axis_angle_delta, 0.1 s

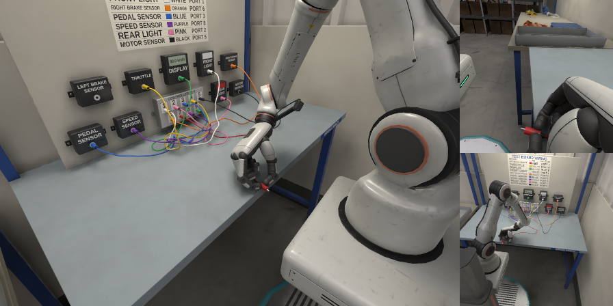R 349 -13 -2, -47 20 -86, 36 93 1, 0, tips 25 52 154, 26 78 155, 9 62 99, -14 57 89, -30 56 80. Base. Camera 89 422 422, 56 -64 -52, -76 -65 -2

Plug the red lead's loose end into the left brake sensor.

position: 0.0 0.0 0.0; gripper: 0.0; thumb: 0.1 0.8 -0.3; index: 0.2 -0.7 -0.3; middle: 0.0 0.0 -0.3; ring: 0.0 0.1 -0.4; little: 0.1 0.1 -0.3
base: 0.0 0.0 0.0
